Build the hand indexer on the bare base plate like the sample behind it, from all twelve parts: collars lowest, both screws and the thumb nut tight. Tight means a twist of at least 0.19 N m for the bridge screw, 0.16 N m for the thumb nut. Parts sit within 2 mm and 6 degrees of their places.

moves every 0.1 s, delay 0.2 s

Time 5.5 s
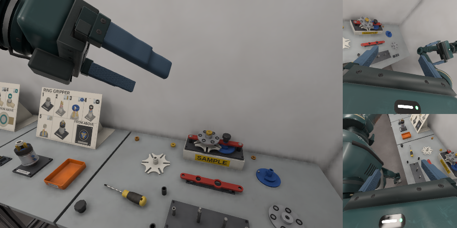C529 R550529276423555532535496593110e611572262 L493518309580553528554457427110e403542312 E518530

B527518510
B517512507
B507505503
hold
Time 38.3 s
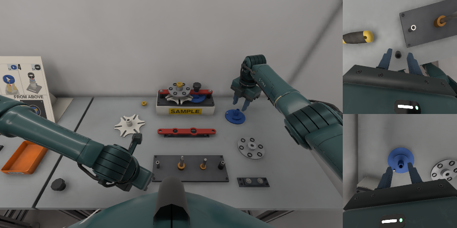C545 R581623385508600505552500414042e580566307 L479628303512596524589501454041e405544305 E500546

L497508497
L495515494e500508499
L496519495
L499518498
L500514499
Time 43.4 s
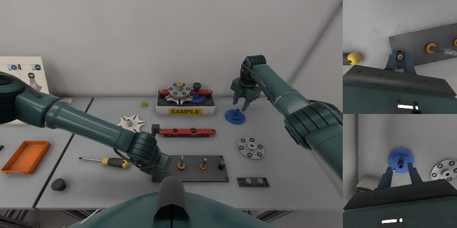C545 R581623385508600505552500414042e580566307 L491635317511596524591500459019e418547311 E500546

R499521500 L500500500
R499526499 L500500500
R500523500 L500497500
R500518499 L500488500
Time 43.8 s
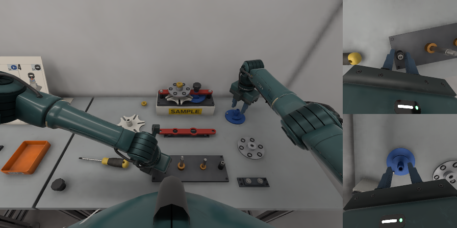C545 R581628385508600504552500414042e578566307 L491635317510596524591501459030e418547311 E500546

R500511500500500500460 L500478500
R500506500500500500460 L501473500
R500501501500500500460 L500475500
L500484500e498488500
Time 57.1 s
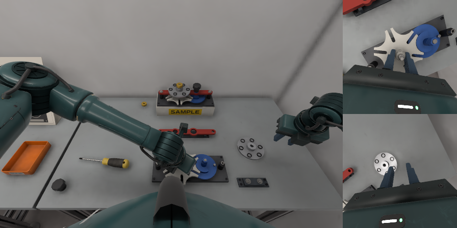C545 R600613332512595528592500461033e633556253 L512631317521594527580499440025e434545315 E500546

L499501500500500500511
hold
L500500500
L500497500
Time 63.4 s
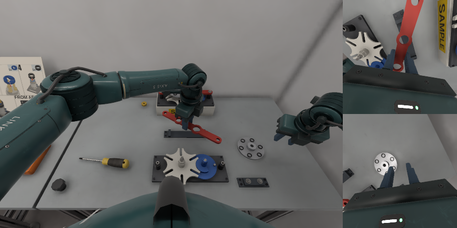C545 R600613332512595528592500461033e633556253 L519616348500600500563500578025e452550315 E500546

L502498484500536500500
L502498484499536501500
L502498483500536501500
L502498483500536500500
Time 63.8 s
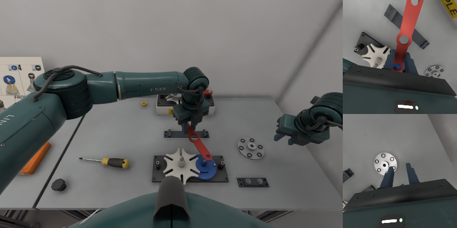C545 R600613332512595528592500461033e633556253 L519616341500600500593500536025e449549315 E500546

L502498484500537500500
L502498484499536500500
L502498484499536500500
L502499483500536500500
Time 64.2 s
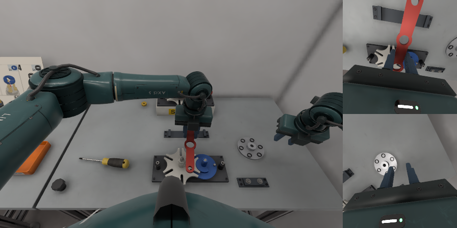C545 R600613332512595528592500461033e633556253 L520615335500600500599500483025e448548316 E500546

L502498483500537500500
L502498484500536500500
L502498484500536500500
L502498484500536500500
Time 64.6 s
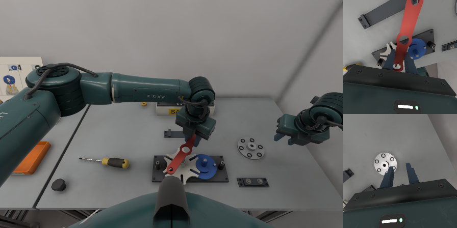C545 R600613332512595528592500461033e633556253 L521614327500600500577500436025e447547316 E500546

L502498484500536501500
L502499487500536501500
L501501489500534500500
L501506491499523500500
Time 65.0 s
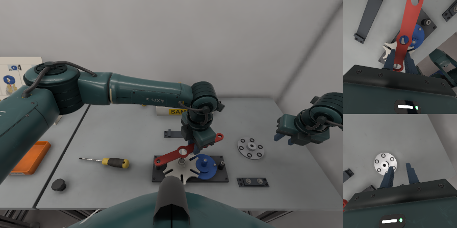C545 R600613332512595528592500461033e633556253 L521614321500600500535500406025e447546316 E500546

L501510492500511500500
L501509495500504500500
L500505497500502500500
hold
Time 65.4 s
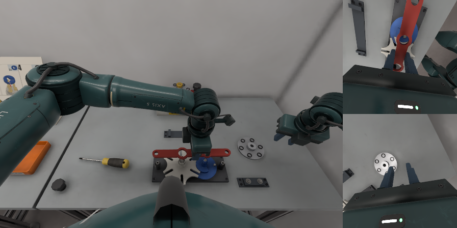C545 R600613332512595528592500461033e633556253 L522616317500600500501500400025e448547316 E500546

hold
hold
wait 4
L500509500
L500518501
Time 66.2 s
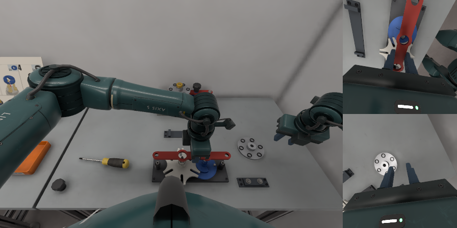C545 R600613332512595528592500461033e633556253 L522617316500600499499499400025e448547316 E500546

L500522500500501500500
L500519500
L499513500
L500506500
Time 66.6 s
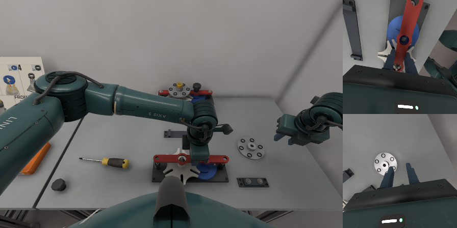C545 R600613332512595528592500461033e633556253 L522624316500600499498499400025e448551315 E500546

L500502501
hold
hold
hold
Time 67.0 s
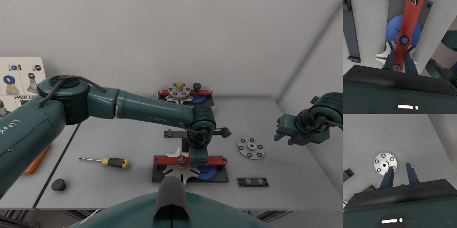C545 R600613332512595528592500461033e633556253 L522627316500600500498500400025e449553315 E500546

hold
L500501500
L500504500500499501500
L500506500
L500504500
hold
L500500499
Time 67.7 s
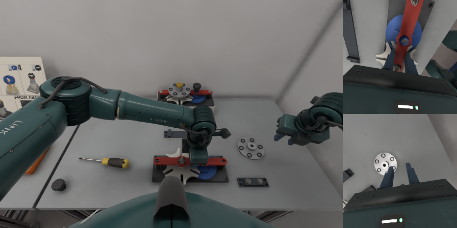C545 R600613332512595528592500461033e633556253 L522628317499600500499499400025e449553315 E500546

hold
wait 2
L500500500
L500501500
L500503500
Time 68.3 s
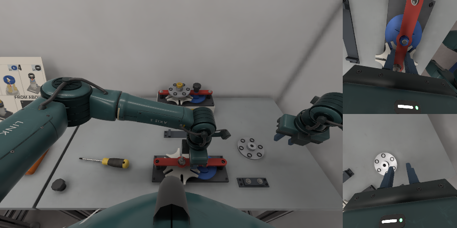C545 R600613332512595528592500461033e633556253 L522629316499600500499500400025e449554315 E500546

L500505500
L500504500
hold
hold
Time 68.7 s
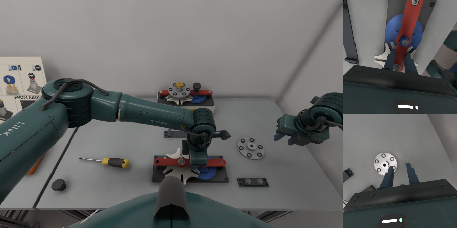C545 R600613332512595528592500461033e633556253 L522630316499600500499500400025e450554315 E500546

hold
hold
L500502500
L500504500
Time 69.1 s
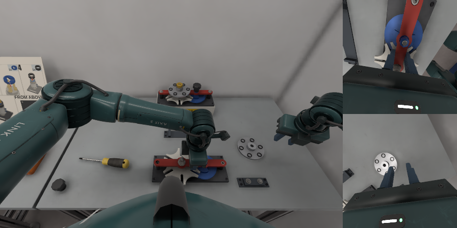C545 R600613332512595528592500461033e633556253 L522631316500600499499499400025e449555314 E500546

L499504501
hold
hold
R491504493497498501500 L500502500501501500510
R481509485495496502500 L500501500
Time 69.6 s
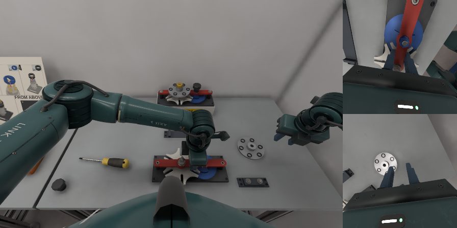C545 R600613332512595528592500461033e633556253 L522631316500600499499499400025e450555315 E500546

R470513475492493503500 L500500500500500500500
R464515470490492503500 L500497500
R460517467489491503500 L500487500e500489502
R459518466488491503500 L499475501500500500497
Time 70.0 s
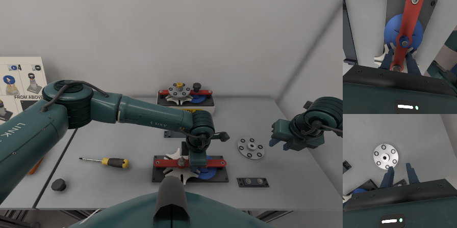C545 R593616326508597522594500466033e633557253 L522631316500600500499500400035e449555314 E500546

R460518466488490504500 L491464502
R462518468488490504500 L480461503500498500500
R473518478492493502500 L470471504502486498500
R485518488 L464484505504474497500
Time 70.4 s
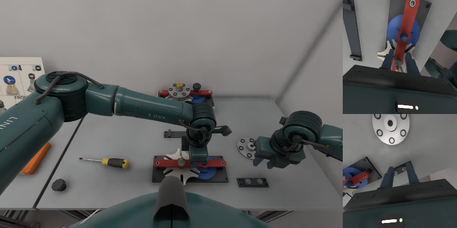C545 R576624313502600507598500479033e630565257 L520623317500600500499500400032e447549316 E500546

R494514495 L456491507504469496500
R498507498 L449491508504469496500
L446492508504470497500
L445492508504470497500
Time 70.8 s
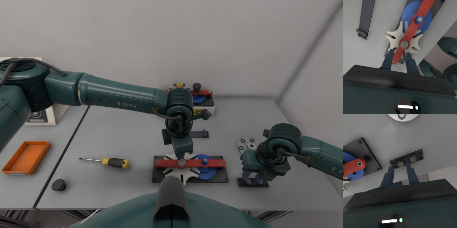C545 R568631306500600500599500485033e627571259 L506614319503600505528504404032e430544315 E500546

L445493508504471497500
L445492508504470496500
L445492507504470496500e454495468
L444492507504470497500e456493465
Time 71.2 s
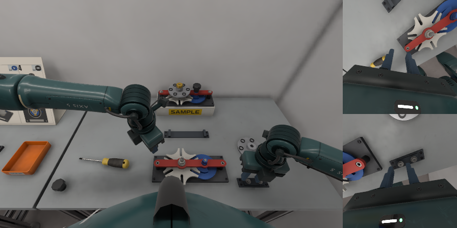C545 R568631306500600500599500485033e627571258 L483610323505599512566506425032e407542307 E500546

L445493508504471497500
L445492508504471497500
L444492508505471497500
L445493507505471497500
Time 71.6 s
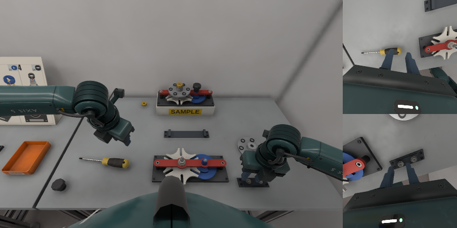C545 R568631306500600500599500485033e627571258 L460607326503598520592505460032e388540292 E500546

L450496506504471497500
L457500505503474497500
L471510504502484499500e490499482
L483519502501494500500
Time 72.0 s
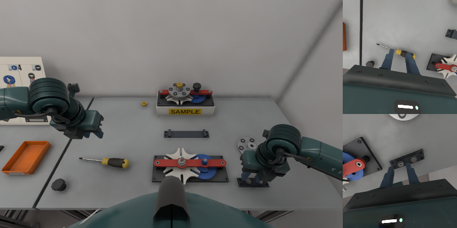C545 R568631306500600500599500485033e627571259 L438604329498596527600502502032e376540275 E500546

R500501500 L493515501
hold
hold
hold
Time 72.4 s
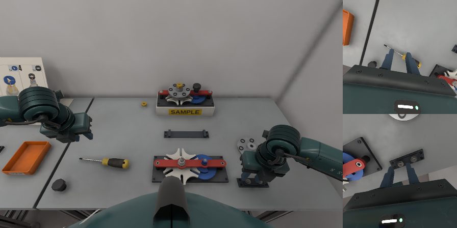C545 R568632306500600500599500485033e627571258 L430610330495596528599500516032e374541270 E500546

hold
R501506500500500500482
R502512500
R501513500
R500509500
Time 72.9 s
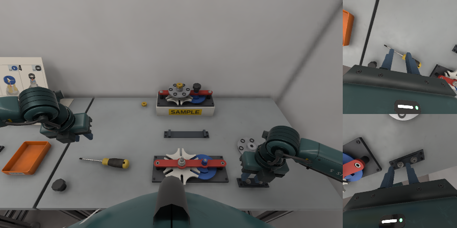C545 R568633306500600500599500485027e627571258 L430610330495596528599500516032e374541270 E500546

R500506500
R501505500
hold
hold
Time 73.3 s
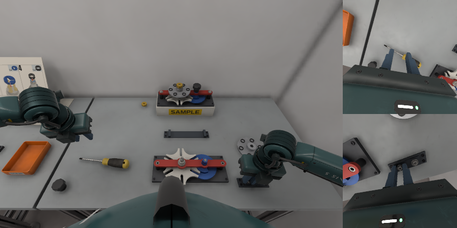C545 R568637306500600500599500485015e626573258 L430610330495596528599500516032e374541270 E500546

R500504500499500500485
hold
hold
hold
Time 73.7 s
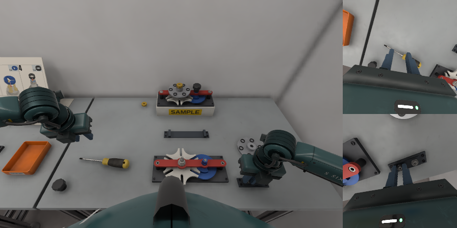C545 R569637306500600500599500485010e626573258 L430610330495596528599500516032e374541271 E500546

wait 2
R500492499
R497480500
R486468503500498500500
R474465505500494500500 L500500500
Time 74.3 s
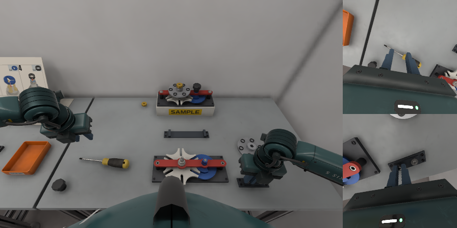C545 R568634306500600500599500485010e626572258 L430610330495596528599500516032e374541270 E500546

R461472507500490500500
R453483508500487500500
R449489508500486500500
R449489509500486501500e464506544
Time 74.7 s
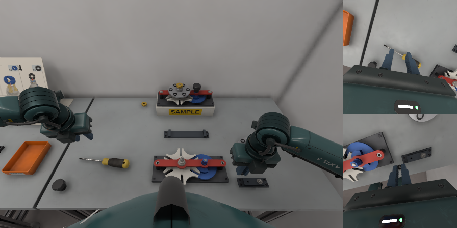C545 R556622308500600500600500495010e622575266 L430610330495596528599500516032e374541271 E500546

R449489509500486501500e466490548
R449489509500486501500e465482548
R448490508500486501500e461481544
R449490508500487501500e458483538
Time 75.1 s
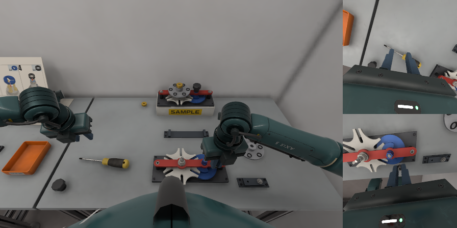C545 R535617312500600500599500516010e607578285 L430609330495596528599500516032e374541271 E500546

R449489509500487501500e455487532
R449489509500487500500e454484529
R449489509500486500500e452483525
R450492508500485501500e453487518
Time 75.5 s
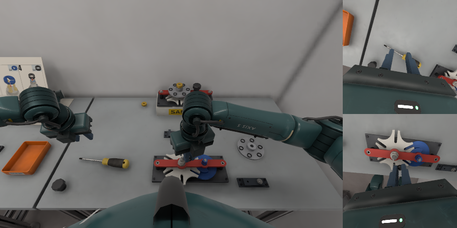C545 R513613316500600499594500535010e589571301 L430609330495596528599500516032e374541271 E500546

R455507507500488501500
R465522506501492501500
R480528503501496501500
R493524501
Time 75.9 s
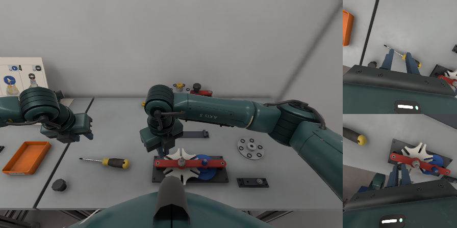C545 R494613319500600499586500551010e570566309 L430610330495596528599500516032e374541271 E500546

R500516500
R501508500500500500500
hold
R500501500
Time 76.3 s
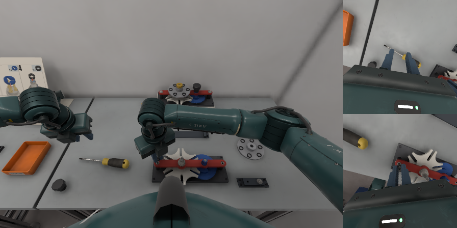C545 R490622319499600500585500553010e565570308 L430610330495596528599500516032e374541271 E500546

hold
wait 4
R499506498
R499511497
R499512497
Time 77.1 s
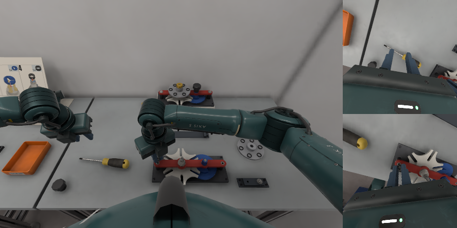C545 R490622319500600500585500553010e565571308 L430610330495596528599500516032e374541271 E500546

R499509499
hold
R500504499
hold
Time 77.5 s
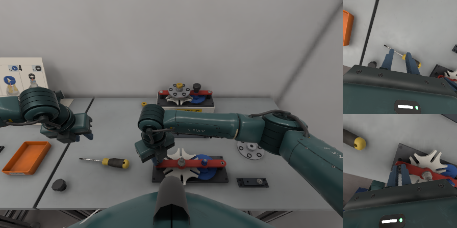C545 R490626319500600501585500553010e565572307 L430610330495596528599500516032e374541271 E500546

hold
R500503499
R500504498
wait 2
R500503498499500500510
R500501499499500500508
R501501499
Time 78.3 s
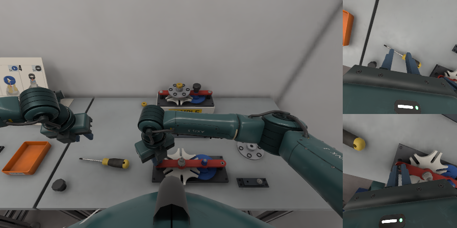C545 R490626319500600501585500553010e565572307 L430610330495596528599500516032e374541271 E500546

R502499500
R502488500
R502476500500499500515
R510467500500498500500
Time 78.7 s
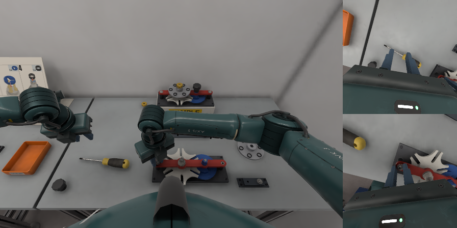C545 R490626319500600500585500553018e565573307 L430610330495596528599500516032e374541271 E500546

R520468498500495500500 L502500500
R528479497500483500500 L512501498499498499500
R534494495500471500500 L524503495497496499500
R543504494500464500500 L538505493495494498500
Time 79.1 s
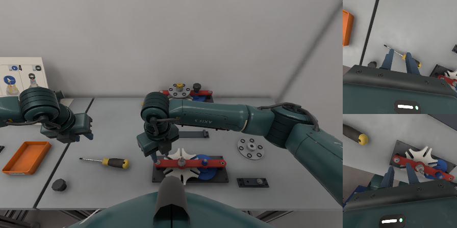C545 R494615318500600500583500556033e569567309 L430610330495596528599500516032e374541271 E500546

R550508493500463500500 L548506491494492498500
R553508493499463500500 L553507490493492498500
R554508492499463500500 L553507489493492497500e534507541
R553508492500463501500 L552506489493491497500e536506538
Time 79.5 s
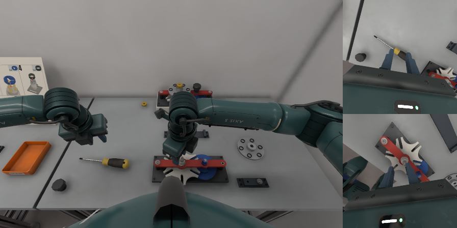C545 R511614316500600501549500587033e586564306 L444611327495597522597499524032e381543282 E500546

R554508492500463501500 L552506490494491497500e539507535
R554508493500463500500 L554506490494491497500
R554509493500463500500 L554507489493491497500
R554509492500462500500 L552508489492491497500
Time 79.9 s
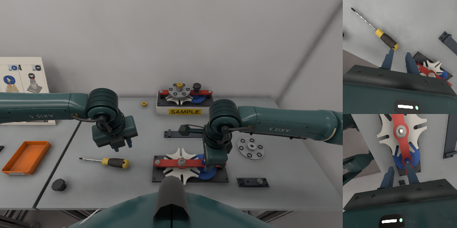C545 R533618312499600500498500600033e607560295 L466614323497599512593499536032e396546298 E500546

R554508492500462500500 L548510490493492497500
R554508492500463500500 L533514493496495498500
R553509493500463500500 L517517496
R545510494500466500500 L505514499
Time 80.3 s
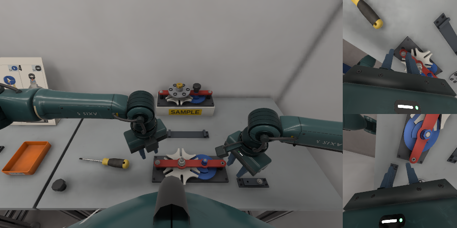C545 R556621309499600500447499585033e624554278 L487617318499600501588500548032e413552308 E500546

R536512495500471500500 L502508500
R523517496500482500500
R513520498
R505515500
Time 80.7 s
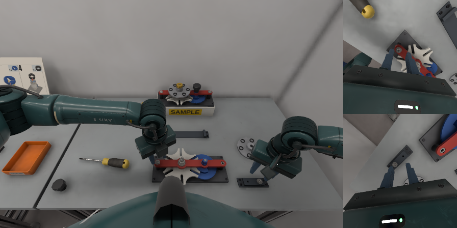C545 R575626307499600500414499551033e632549262 L492623317500600500587500549032e418556310 E500546

R502508500
hold
hold
hold
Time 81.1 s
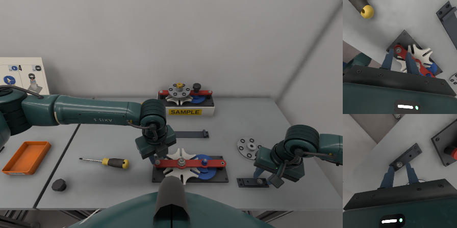C545 R578632306499600500411499545033e633550260 L492623317500600500587500549032e418556309 E500546

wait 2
R501506500500500500483 L498505499500500500483
R502512500 L496510498
R502512500 L497510498
R500508500 L499507499
R500506500 L500506499
